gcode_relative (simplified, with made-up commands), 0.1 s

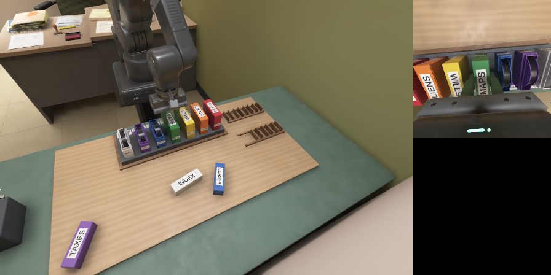R 455 17 102, 0 0 -100, 2 -100 0, 31. Base. Camera 942 -89 575, -59 31 -75, 42 91 4

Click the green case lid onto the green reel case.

G91 G1 X0.0 Y0.0 Z0.0 A0.0 B0.0 C0.0 S42.7
